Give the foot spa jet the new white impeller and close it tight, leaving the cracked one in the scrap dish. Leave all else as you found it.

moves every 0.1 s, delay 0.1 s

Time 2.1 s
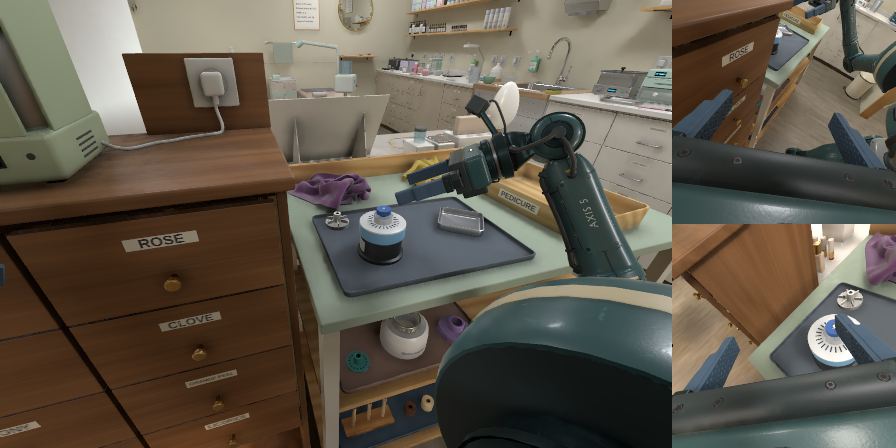C531 R529551371415545526534511593110e597582310 L430545295576534555561490422110e386573206

hold
R500498500 L500498500
R500493500e500493500 L500493500e500493500
R500486500e500486500 L500486500e500486500
R500480500e500480500 L500480500e500480500
R500476500e500477502 L500476500e499477501
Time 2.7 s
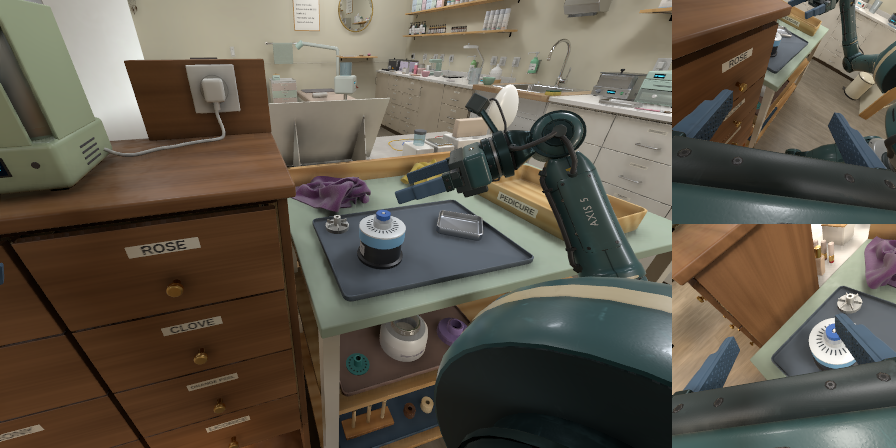C531 R529551371415545526534511593110e597582310 L430545295576534555561490421110e386574206

R500475500e500476502 L500475500e499477501
R500476500e500477501 L500476500e500478501
R500477500e500478500 L500478500e500478500
R500478500e500478500 L500479500e500478500
R500479500e500479500 L500479500e500479500
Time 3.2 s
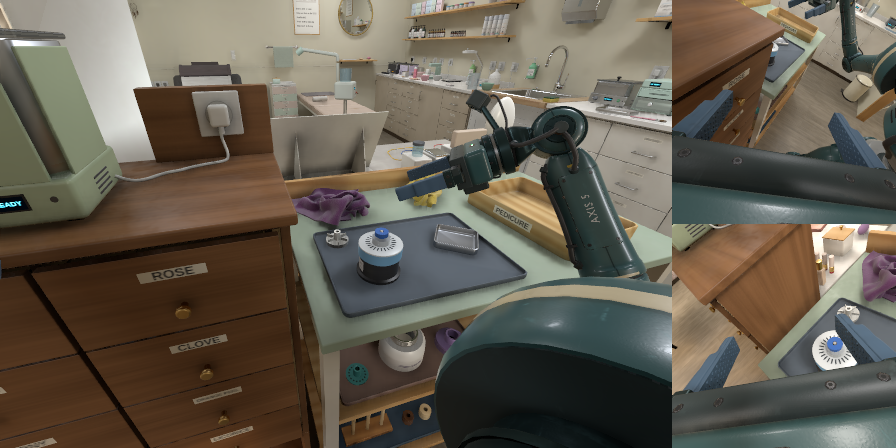C531 R529549371415545526534512593110e597582311 L430544295576534555561490422110e386573207

R500479500e500479500 L500479500e500479500
R500480500e500479499 L500479500e500479500
R500479500e500479499 L500479500e500479500
R500478500e500478500 L500478500e500478500
R500479500e500479500 L500479500e500479500
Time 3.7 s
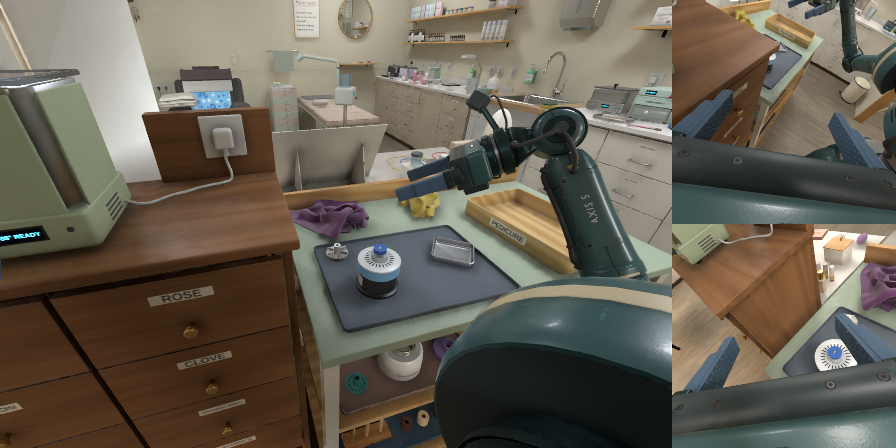C531 R529550371415545526534511593110e597582311 L430543295576534555561490422110e386573207

R500480500e500480500 L500480500e500479499
R500484500e499482498 L500484500e501482498
R500489500e499487497 L500489500e501486498
hold
hold
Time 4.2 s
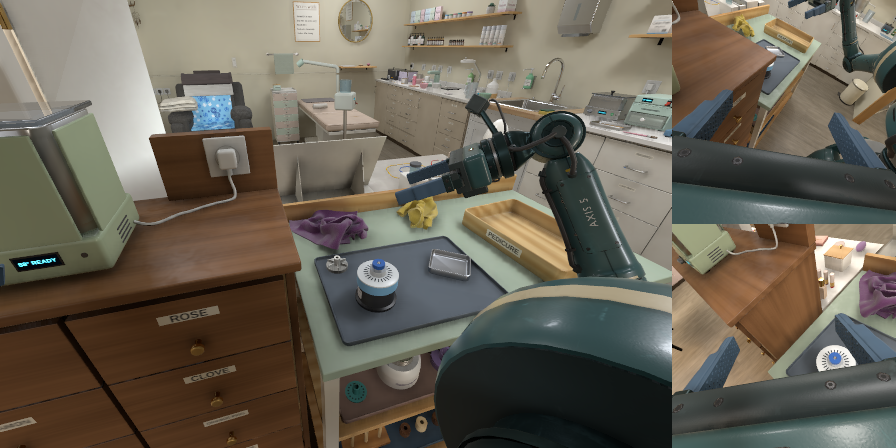C531 R529551371415545526534511593110e596582310 L430545295576534555561490422110e386573206

hold
hold
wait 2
B499497500
B498492500
B496487500
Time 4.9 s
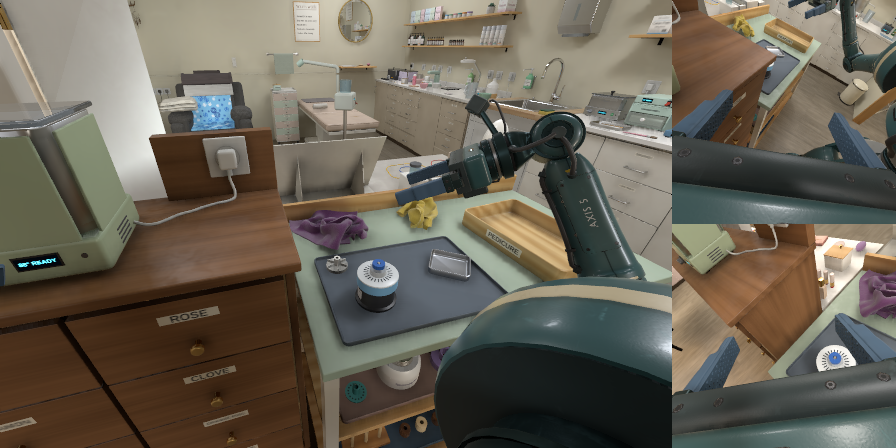C531 R530551371415545526534511593110e597582310 L430545295576534555561490422110e386573206

B495483500
B493479500
B492475500
B491471500
B490468501
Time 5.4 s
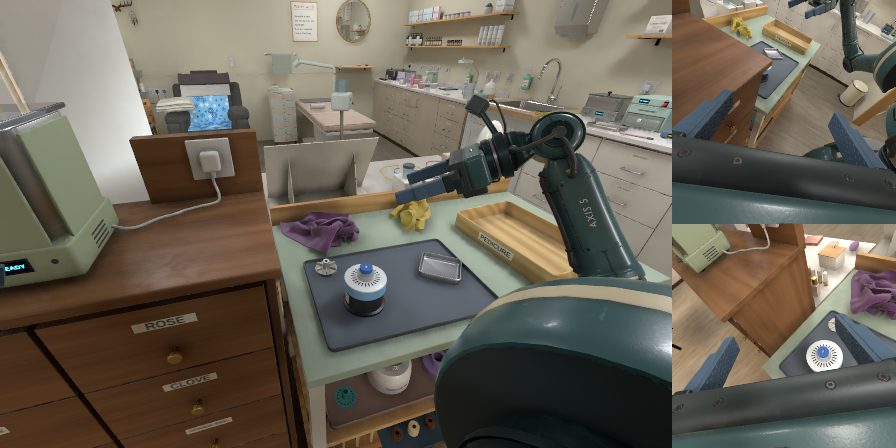C531 R530551371415545526534511593110e597582310 L430545295576534555561490421110e386573206

B489465501
B489463500
B489462500
B488462500
B488461501
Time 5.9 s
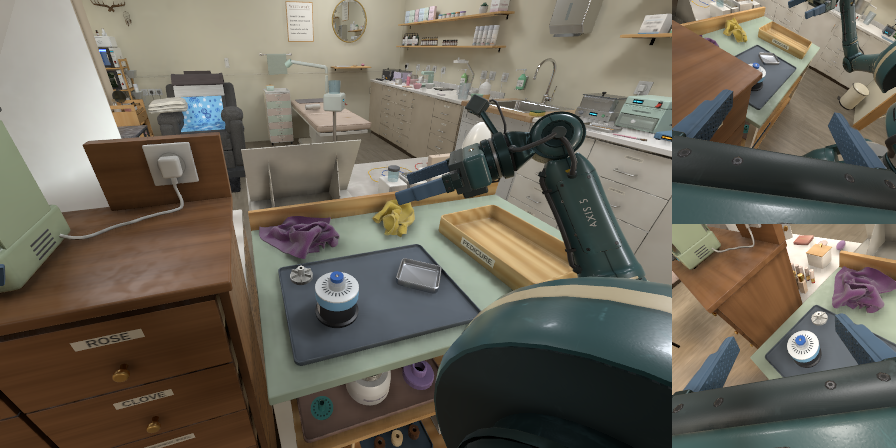C531 R529551371415545526534511593110e596582310 L430545295576534555561490422110e386573206

B488462500
R500500500 B488463500
B489464500
B490466501
B490469501
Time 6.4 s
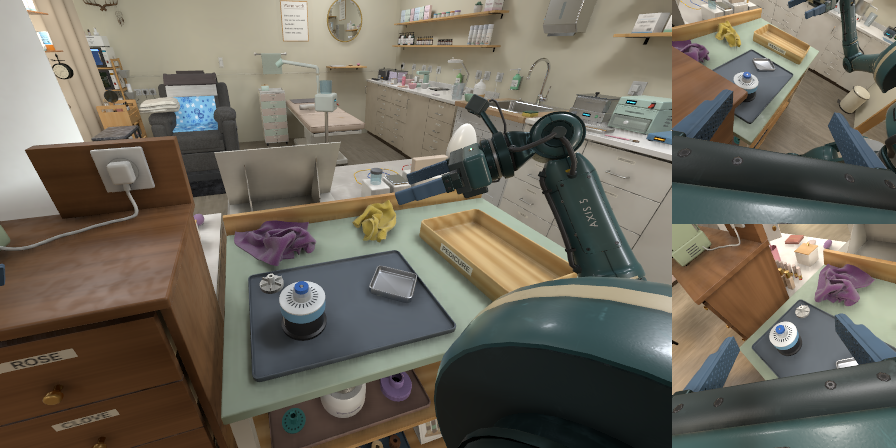C531 R529551371415545526534511593110e596582310 L430545295576534555561490422110e386573206

L499500500 B491472500
B493476500
B494480500
B495485500
B496489500
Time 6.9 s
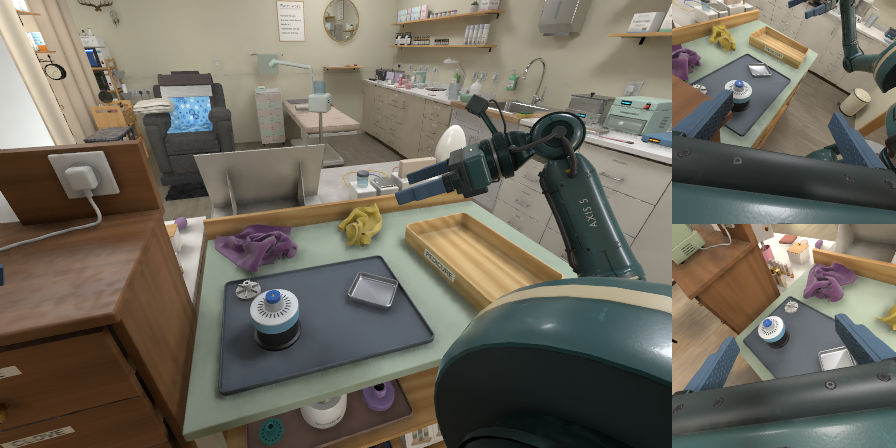C531 R529551371415545526534512593110e596582310 L430545295576534555561490422110e386573206

B498494500
hold
hold
hold
hold
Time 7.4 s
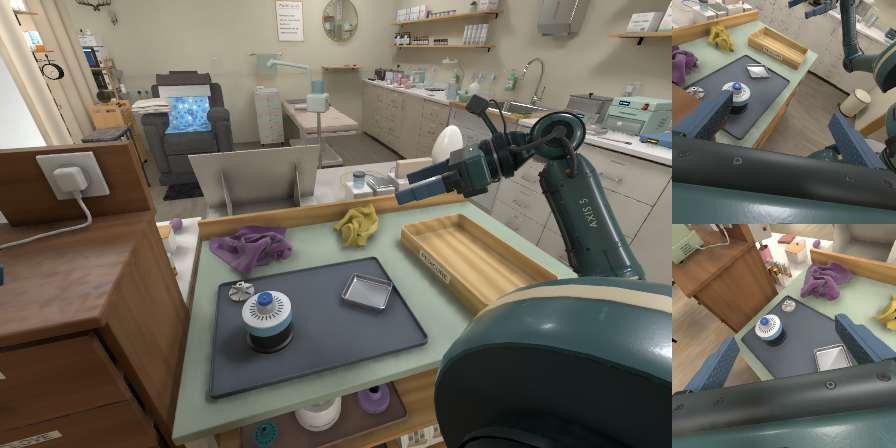C531 R529551371415545526534511593110e597582310 L430545295576534555561490422110e386573206

hold
hold
R499501500499500500500
R497504501497500501500
R494507501494501501500e495504503
R491511502491501501500e492506506
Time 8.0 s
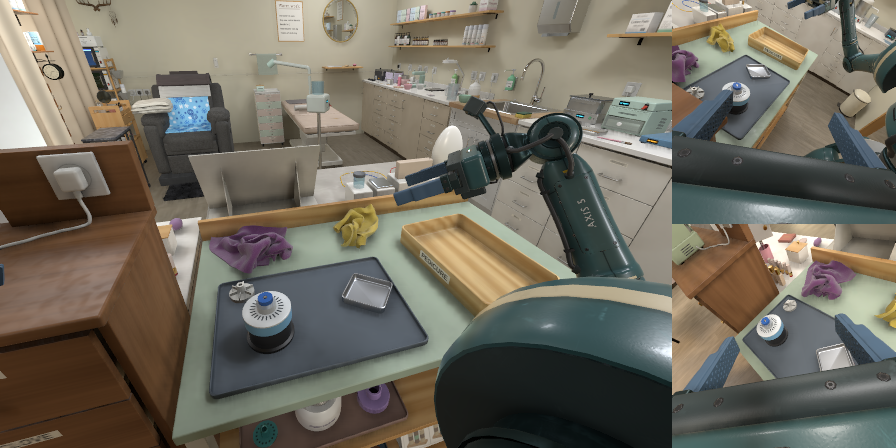C531 R529552371414545524534514593110e596581310 L430545295576534555561490422110e386573206

R488513502488501501500e491506507
R485516502486502501500e490506507
R482517501484502501500e487507509
R479519500482502500500e485507510
R475521500480502499500e483507512
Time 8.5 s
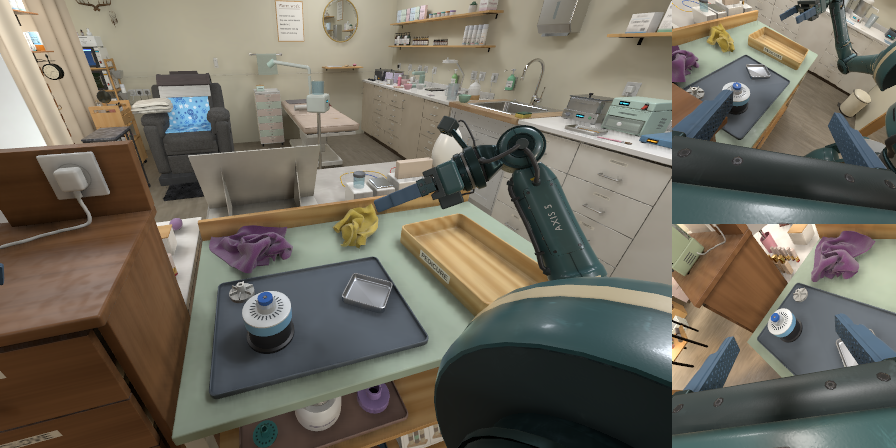C531 R521560372414549515536537586110e591585314 L430545295576534555561490422110e386573206

R472522498479502498500e481506513
R468522497478502497500e479506515
R466522495477503495500e477505516
R463522493477503493500e475504517
R462520490478503491500e474501518
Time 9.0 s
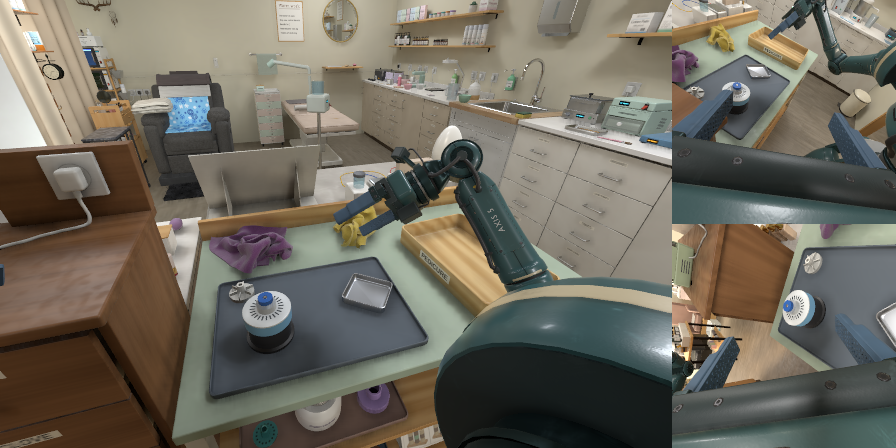C531 R505571370418557497543565563110e581588321 L430545295576534555561490422110e386573206

R461519488478503489500e473499518
R461518487480504487500e472496519
R462516487482504485500e471494519
R464515486484505484500
R467513486486506482500
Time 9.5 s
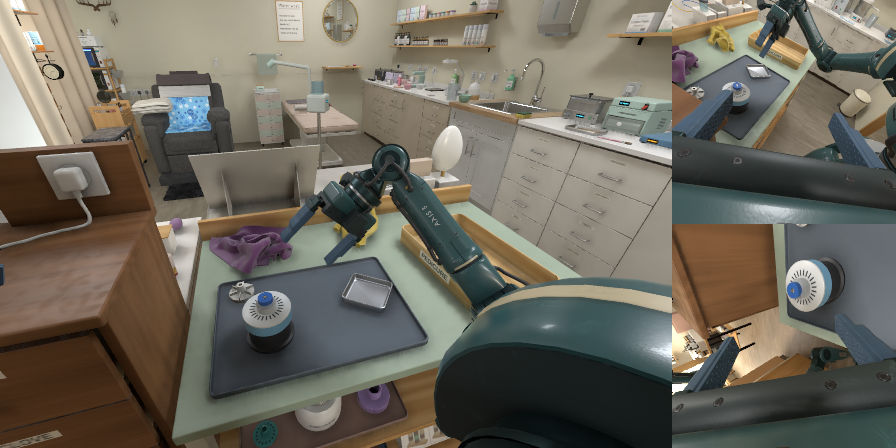C531 R484581363433571478562570535110e566587330 L430545295576534555561490422110e386573206

R470512486489508480500e473486517
R474510487492509480500e475484516
R478509489494510480500e475483515
R481508492497510480500e476482514
R485506495500511480500e477480513
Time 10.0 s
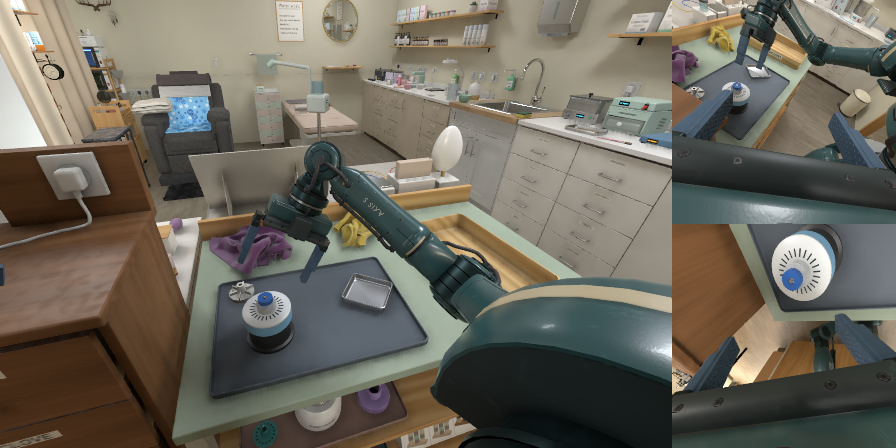C531 R470587356458587474588547513110e551580339 L430545295576534555561490422110e386573206

R488504497502512481500e480479511
R491503499503513483500e482480509
R494502501505513484500e484481508
R496501502506512486500e486482507
R497499504506511488500e488481506
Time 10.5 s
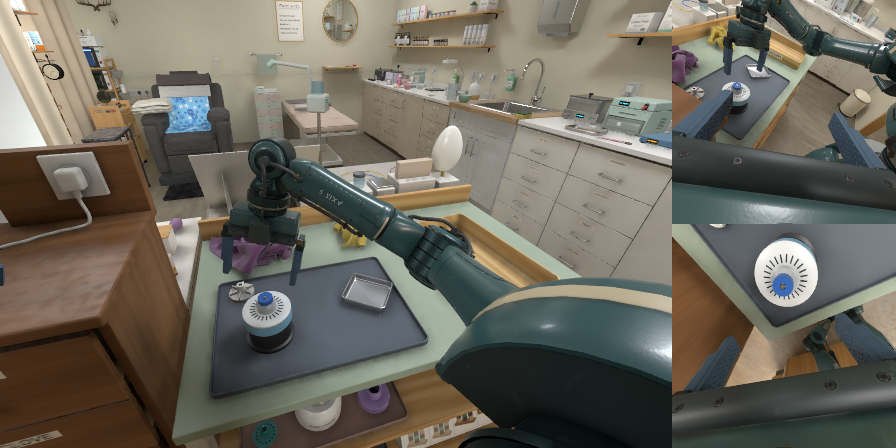C531 R465588355483598486598516493110e541569344 L430545295576534555561490422110e386573206

R499498505506510490500e490484504
R500498505506508491500e491487503
R500499504505507493500e493491502
R500498503504506495500e495491502
R501498502503504497500
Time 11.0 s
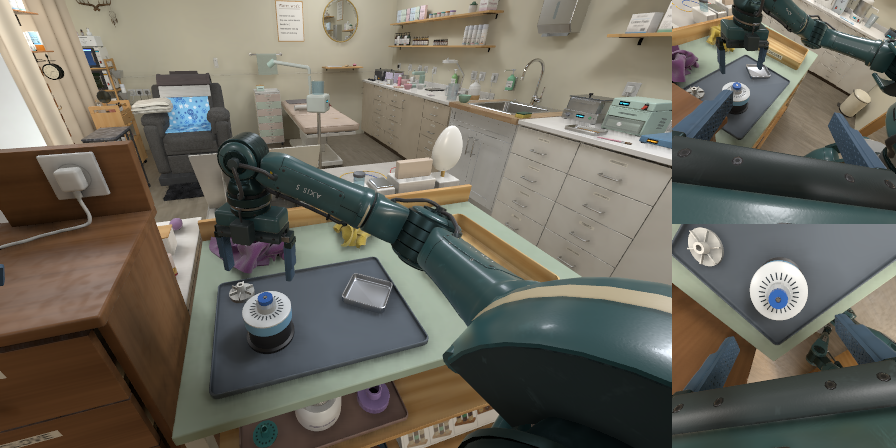C531 R465588357498600498598501478110e535561347 L430545295576534555561490422110e386573206

hold
hold
R499500500500518500460e503488503
R499500500500536500460e508478505
R500499501500544500460e509473505
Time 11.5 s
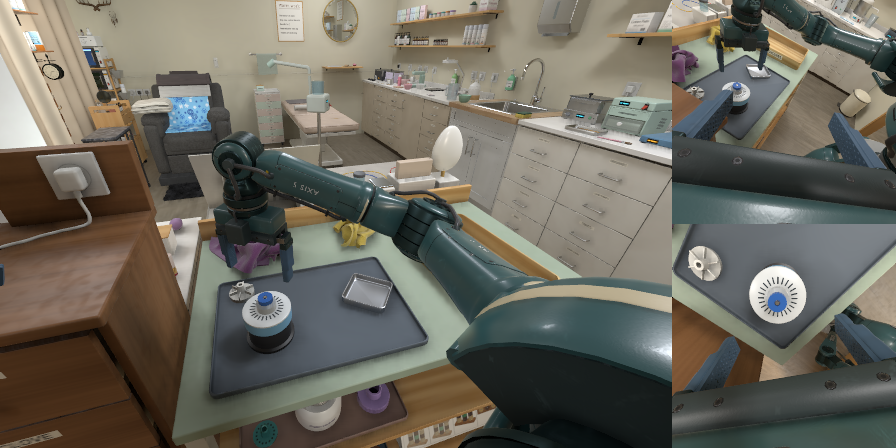C531 R465588358500600500592500460105e535558347 L430545295576534555561490422110e386573206

R501501501500542500460
R500506501500531500460e501494501
R499513502500520500464
R499518504500516500500
R499523505500518500500
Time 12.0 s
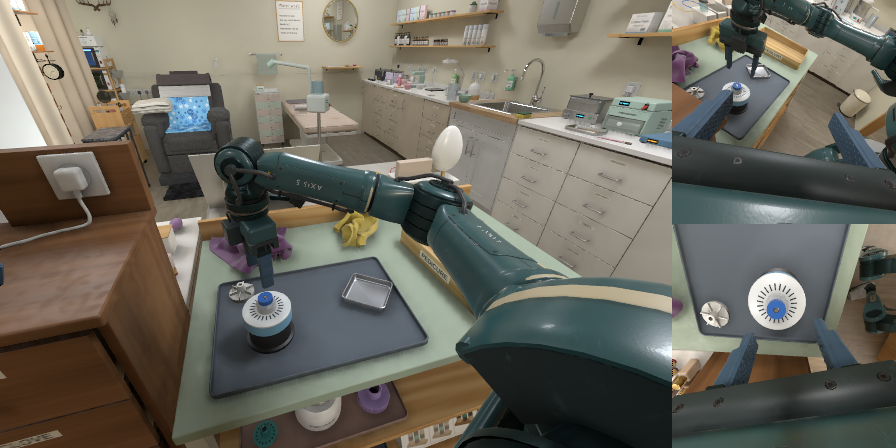C531 R465591359500600500555500417060e538552349 L430545295576534555561490422110e386573206

R499525506500519499500
R499525505500518500500
R499526504500515500500
R500527503500511500500
R500523502500506500500
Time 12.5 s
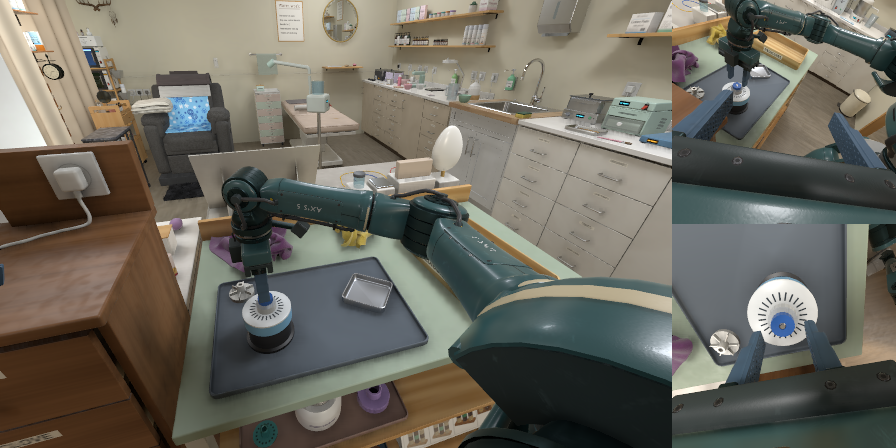C531 R464604361500600500527500404046e538557348 L430545295576534555561490422110e386573206

R500518500
R500510500
hold
hold
hold
R500499500501500500460
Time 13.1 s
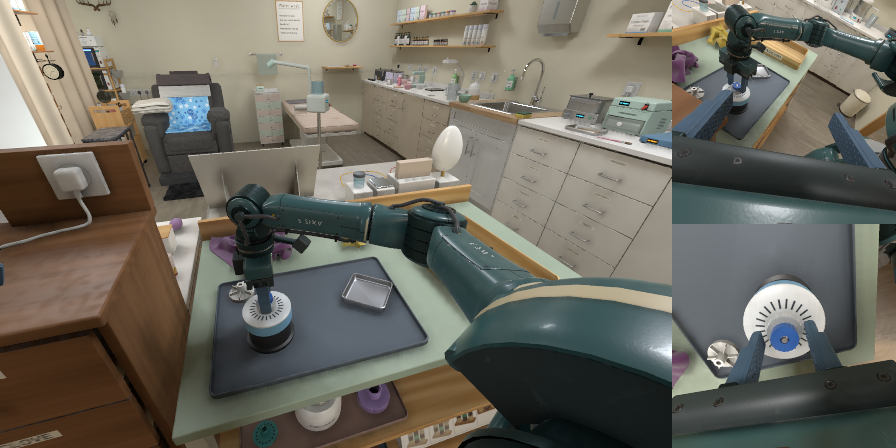C531 R464611362500600500524500403046e538560347 L430545295576534555561490422110e386573206

R500500500501500500460
R500500500500500500460
R500500500499500500463
R499500500500500500500
hold
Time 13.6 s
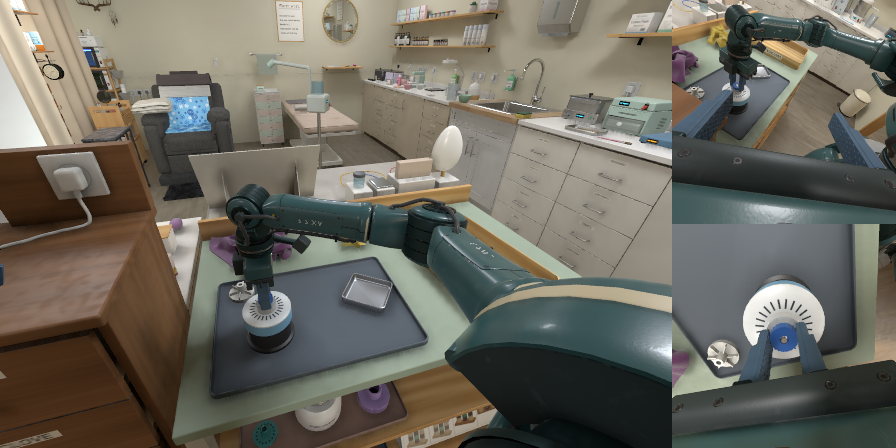C531 R464611361500600500524500403028e538560347 L430545295576534555561490422110e386573206

R499500500500499500500
R500500500500496500500
R500500500500493500500
R500500500500492500500
R500500500500490500500
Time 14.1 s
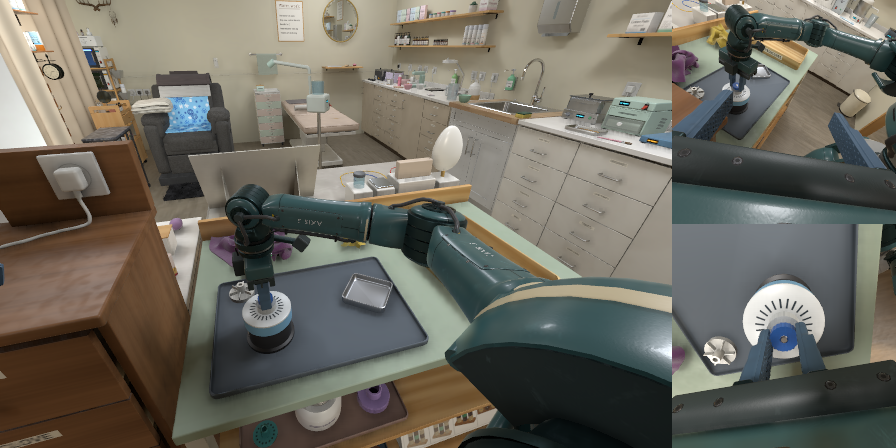C531 R464611361500600500531500405027e538560347 L430545295576534555561490422110e386573206

R500500500500488500500
R500500500500490500500
hold
hold
R500500500499478500500
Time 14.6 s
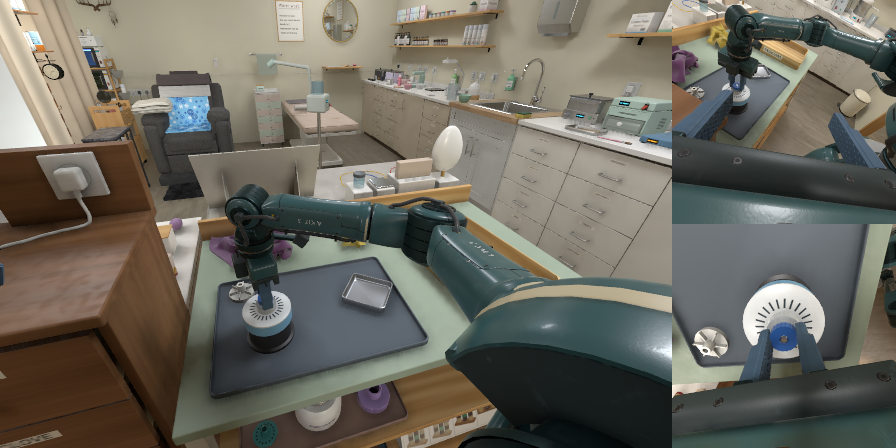C531 R464611361500600500544500410027e538560347 L430545295576534555561490422110e386573206

R500500500499456500500
R500500500499445501500
R500500500499445501500
R500500500499445500500
R500500500500444500500
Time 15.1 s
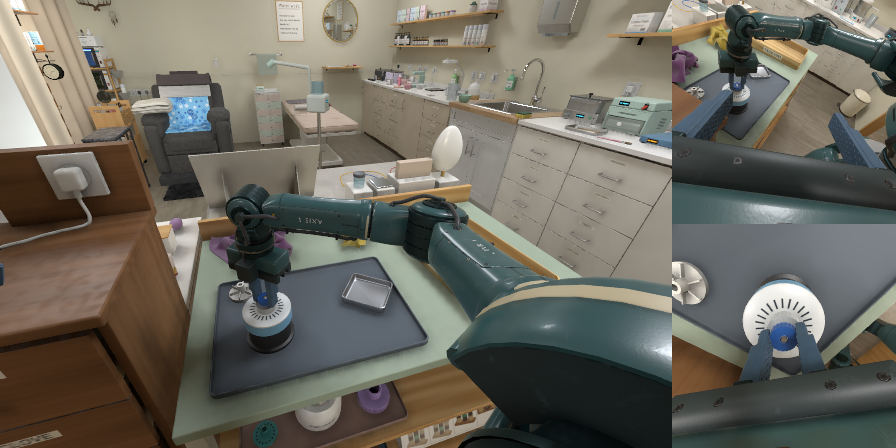C531 R464610361500600500595500469027e538559347 L430545295576534555561490422110e386573206

R500500500499444500500
R500500500499444500500
R500500500500444500500
R500500500500445500500
R500500500499445501500
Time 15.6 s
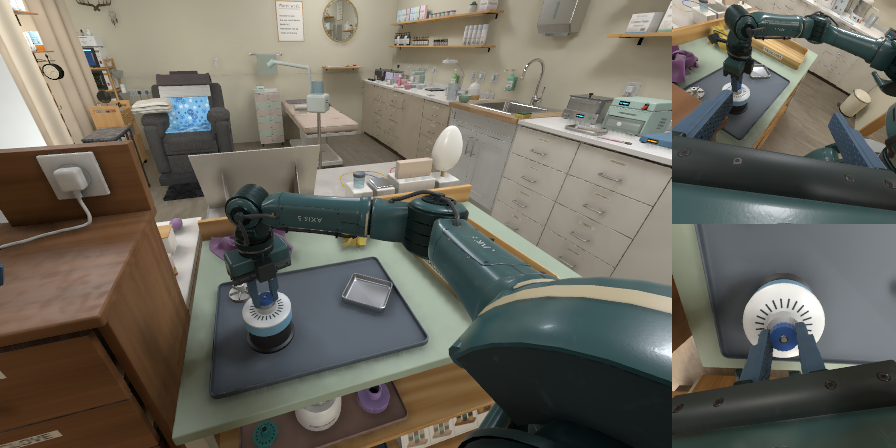C531 R464610361500600500577500564027e538557348 L430545295576534555561490422110e386573206

R500500500499444501500
R500500500499444501500
R500500500499444501500
R500500500499445501500
R500500500499445501500
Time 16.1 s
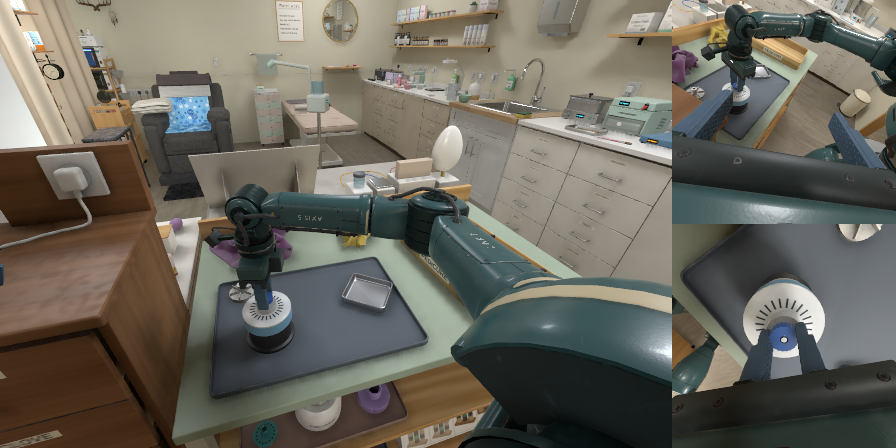C531 R464610361500600501488499599027e538556348 L430545295576534555561490422110e386573206

R500500500499444500500
R500500500499444500500
R500500500499444500500e499494501
R500500500499445500500
R500500500499445500500
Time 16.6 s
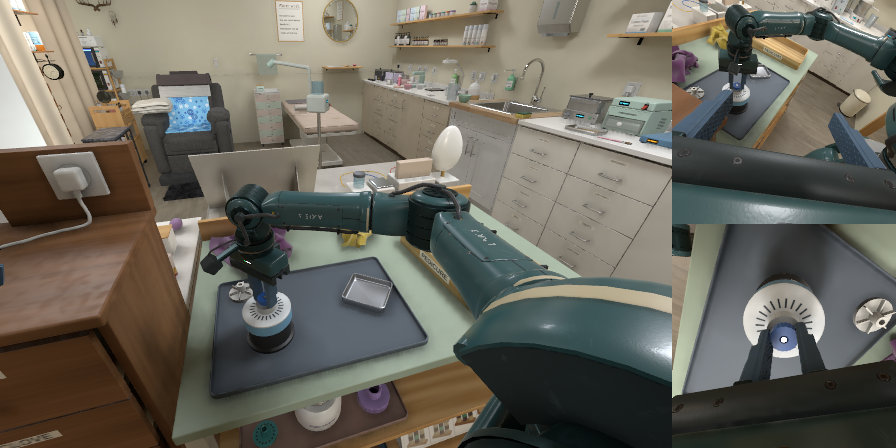C531 R464610361500600501410499543027e538554348 L430545295576534555561490422110e386573206

R500500500499444500500
R500500500499444500500
R500500500499444500500
R500500500499445500500
R500500500499448500500
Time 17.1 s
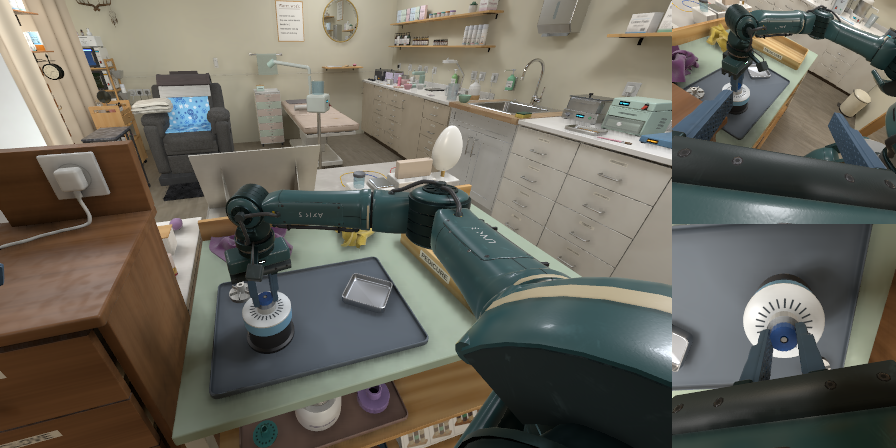C531 R464610361500600500415500447027e539553348 L430545295576534555561490422110e386573206

R500500500500466500500
hold
hold
hold
R500500500500500500512
hold
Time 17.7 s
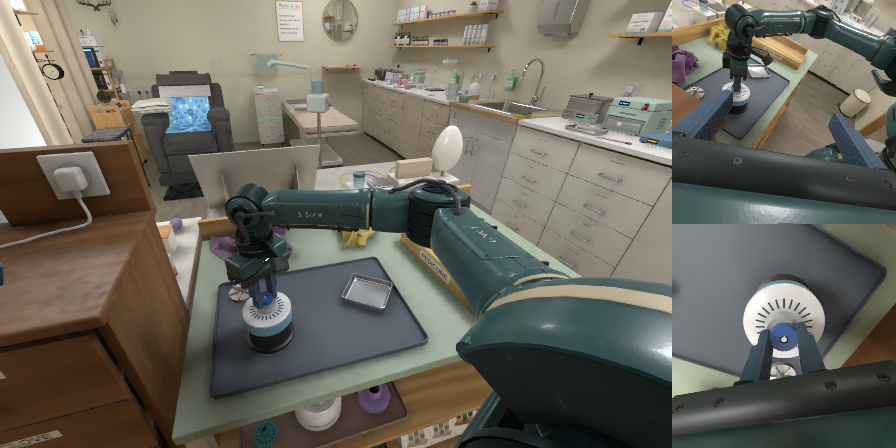C531 R464610361500600500442500419027e538552348 L430545295576534555561490422110e386573206

hold
hold
R500500500500512500500
R500500500500535500500
R500500500500551500500
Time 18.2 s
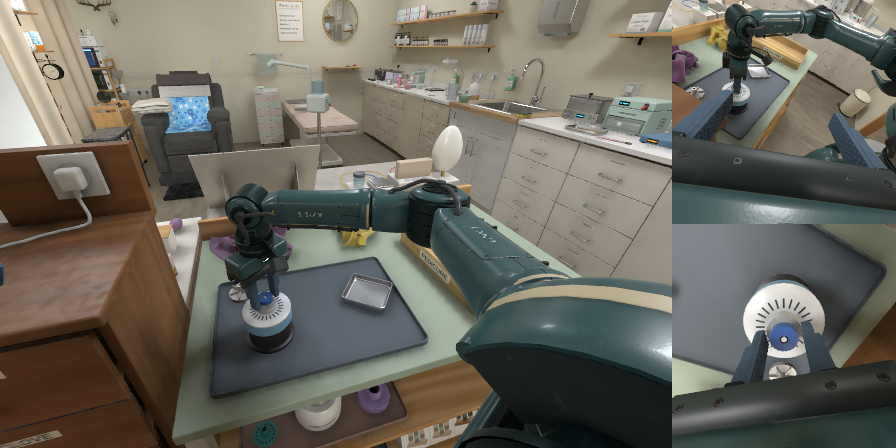C531 R464610361500600500437500422039e538553348 L430545295576534555561490422110e386573206

R500500500500557500500
R500500500500558499500
R500500500500558499500
R499500500501558500500
R500500501501558500500e501500500
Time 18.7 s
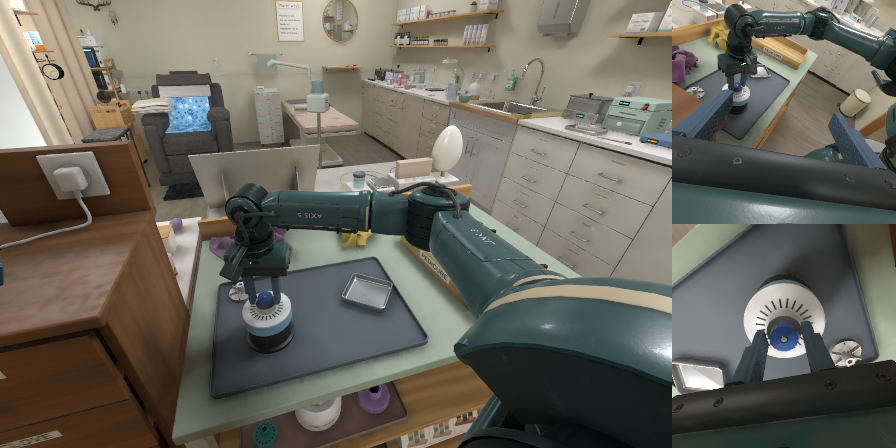C531 R464610361500600500400500509039e538554348 L430545295576534555561490422110e386573206

R500500501500558500500
R500500500500558500500
R500500499500558499500
R500500500500557499500
R500500500500557500500
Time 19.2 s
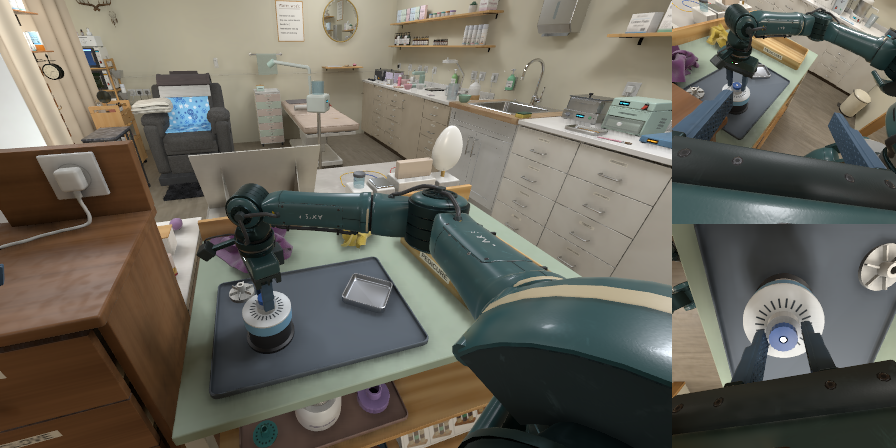C531 R464610361500600500458500591039e538555348 L430545295576534555561490422110e386573206

R500500500501558500500
R501500500501558499500
R500500500500558499500
R500500500500558500500
R500500500501558500500e500500500
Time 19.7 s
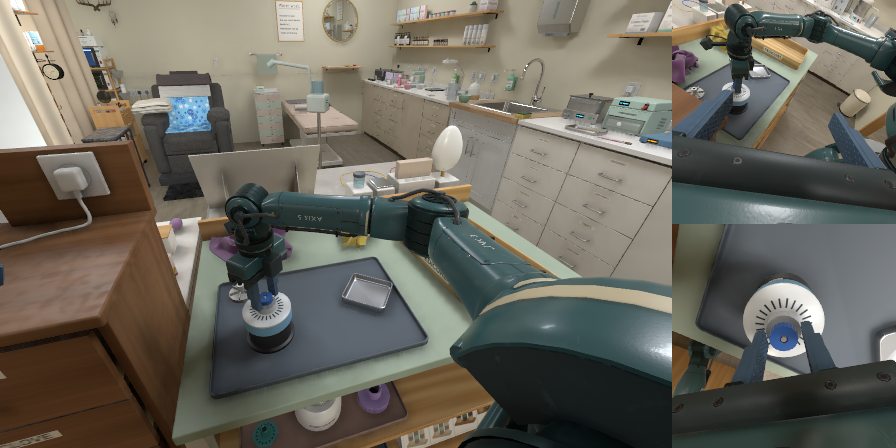C531 R464610361500600500557500582039e538557348 L430545295576534555561490422110e386573206

R500500500501558500500
R500500500500558500500
R500500500500558499500
R500500500500557499500
R500500500500557500500
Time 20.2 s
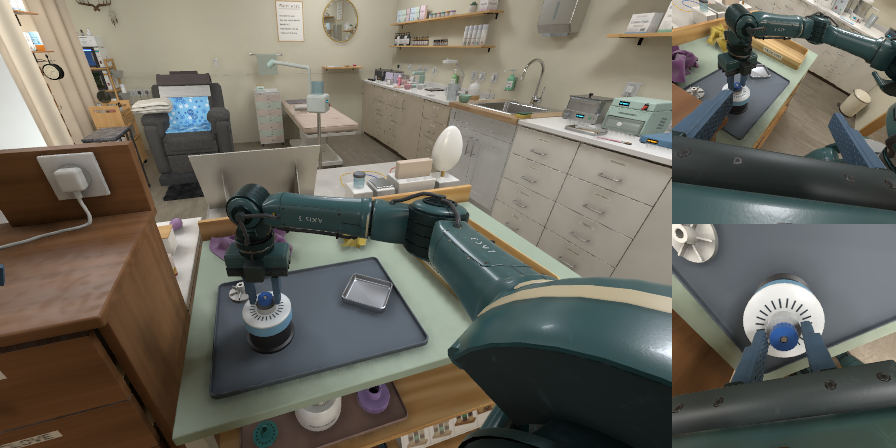C531 R464610361500600500600500492039e538558347 L430545295576534555561490422110e386573206

R500500500500558500500
R500500500500558499500
R500500500500558499500
R500501500501545499500
R500500500500523500500
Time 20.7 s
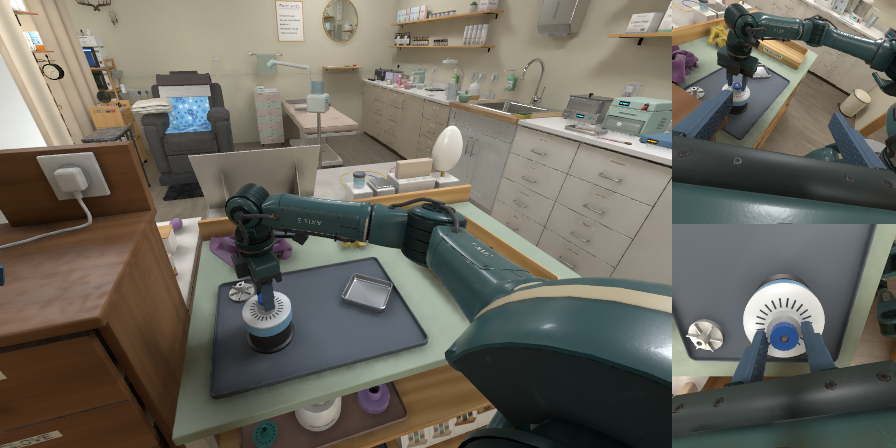C531 R464610361500600500543500410039e538560347 L430545295576534555561490422110e386573206

hold
R500500500500501500500
R500501500500500500461
hold
hold
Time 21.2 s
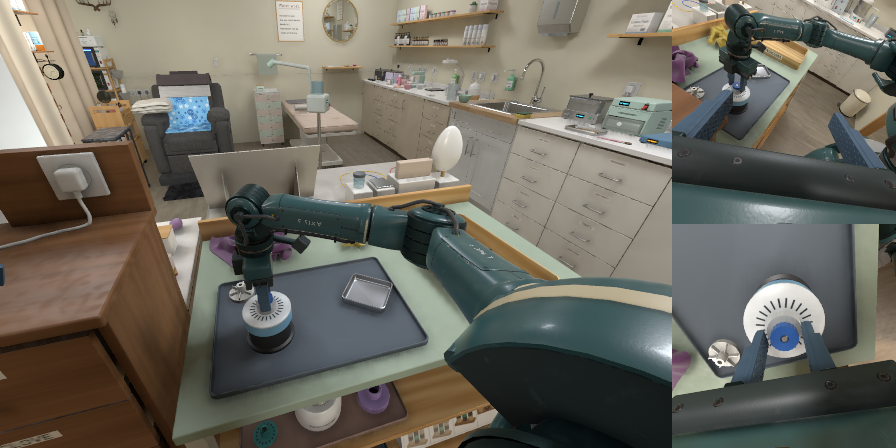C531 R464610361500600500523500403039e538561347 L430545295576534555561490422110e386573206

hold
hold
hold
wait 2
R500499500500477500500
R500499500500453500500
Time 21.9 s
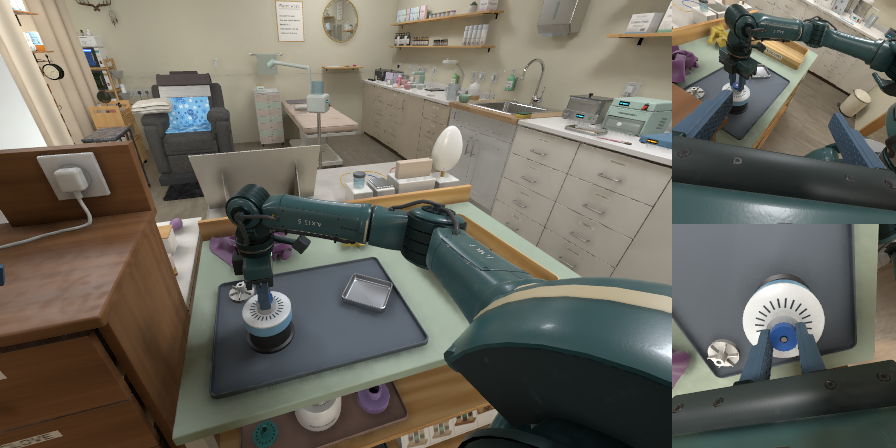C531 R464611361500600500526500404027e538561347 L430545295576534555561490422110e386573206

R500499500500443500500
R500499500500443501500
R500499500500442501500
R500499500499442501500
R500499500499442501500e500492502
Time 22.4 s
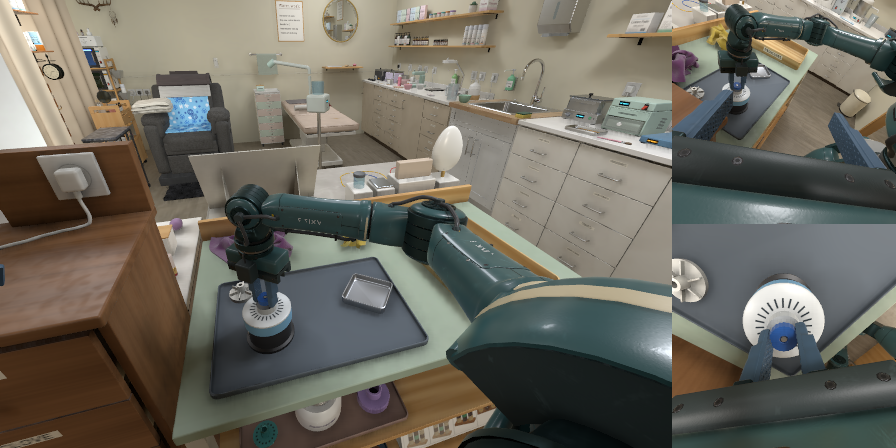C531 R464610361500600500596500472027e538559347 L430545295576534555561490422110e386573206

R500499500499442501500
R500499500499442501500
R500499500499442501500
R500499500499442501500
R500499500499442501500
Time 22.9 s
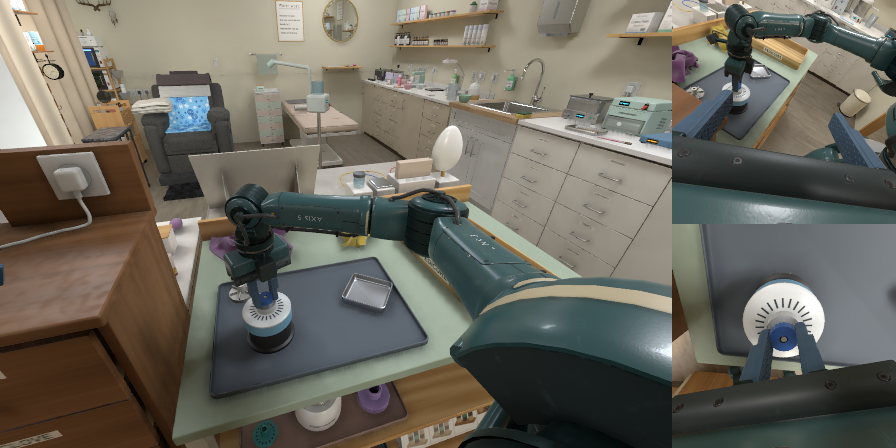C531 R464610361500600500573499569027e538556348 L430545295576534555561490422110e386573206

R500499500499442501500
R500499500499442501500
R499499500499442500500
R499499500499442500500
R500499500498442500500
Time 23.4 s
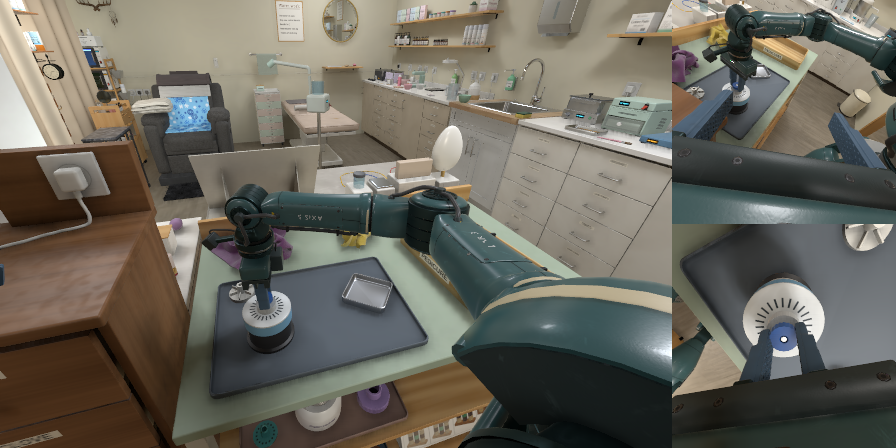C531 R464610361500600501477499597027e538555348 L430545295576534555561490422110e386573206

R500499500498442500500
R500500500498443500500
R500500500499442500500
R500500500499442500500
R500499500499442500500
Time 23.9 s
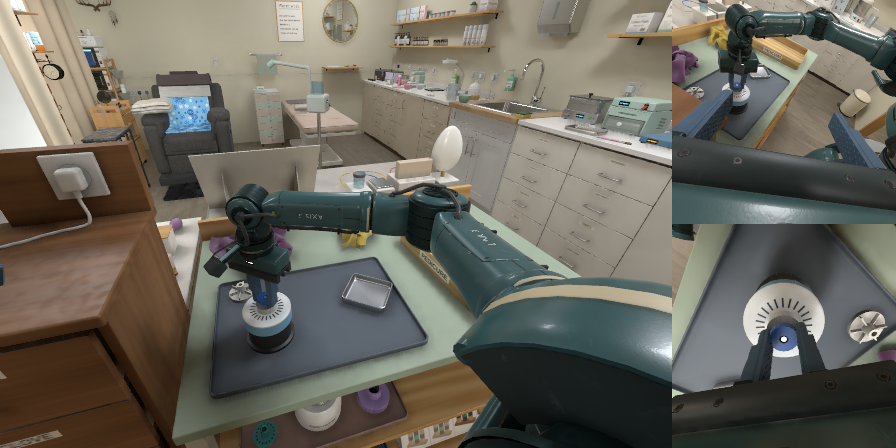C531 R464610362499600501404499529027e538554348 L430545295576534555561490422110e386573206

R500499500499442500500
R500499500499442500500
R500499500499442500500
R500499500499446500500
R500499500499465500500
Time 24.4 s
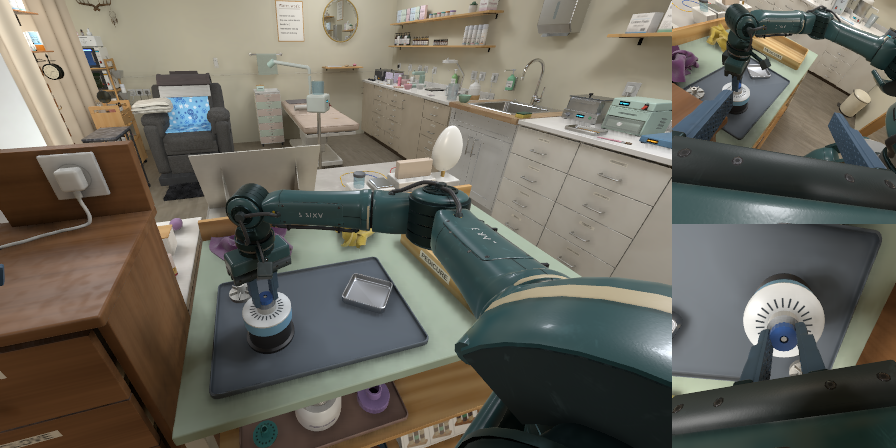C531 R464610361500600500426500432027e539553348 L430545295576534555561490422110e386573206

hold
hold
hold
R500499500500500500512
hold
hold
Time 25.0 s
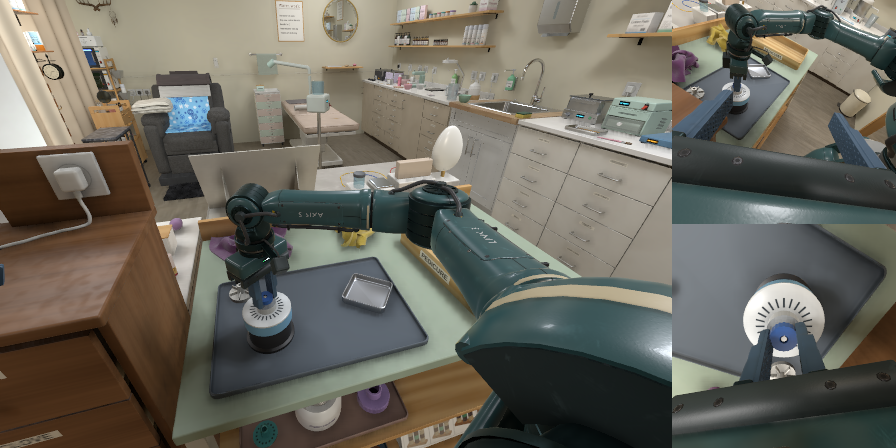C531 R464610361500600501442500419027e539553348 L430545295576534555561490422110e386573206

hold
R500501499499512499500
R500501500500534499500e499498500
R500501500500551500500
R500500500500557500500
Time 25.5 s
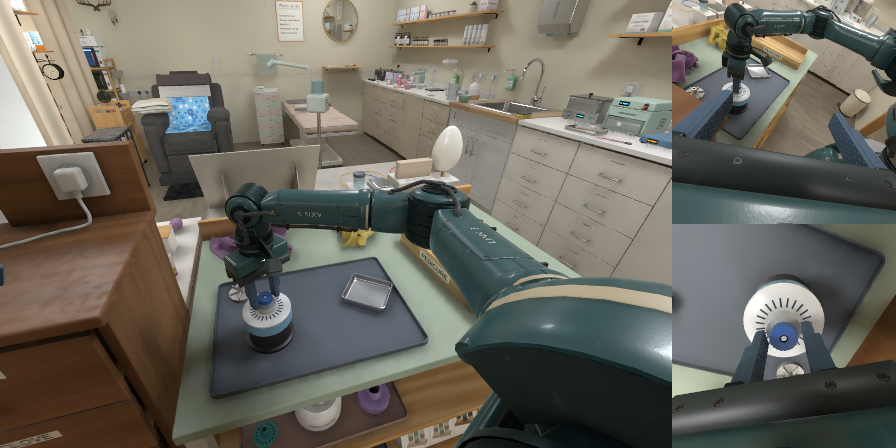C531 R464610361500600500426500433039e538553348 L430545295576534555561490422110e386573206

R500500500500558500500
R500500500500558499500
R500500500500558499500
R500500500501558500500
R500500500501558500500
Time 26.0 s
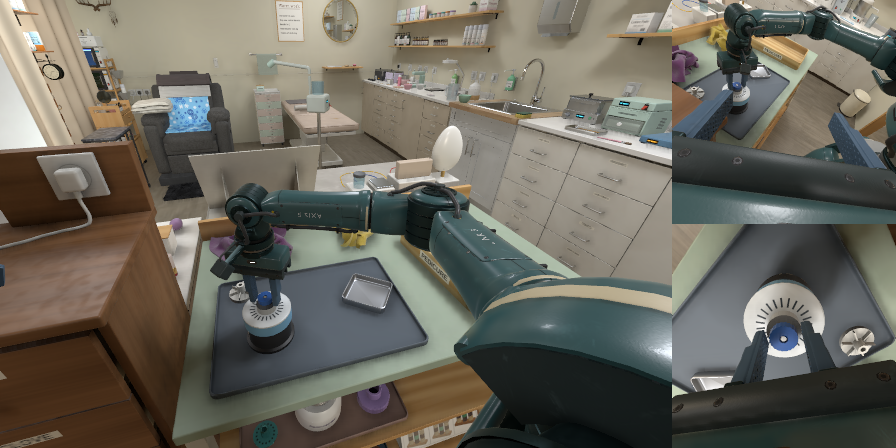C531 R464610361500600500405500530039e538554348 L430545295576534555561490422110e386573206

R501500500500558500500
R500500500500558499500
R500500500500558499500
R499500500501558500500
R500500500501558500500e502500500
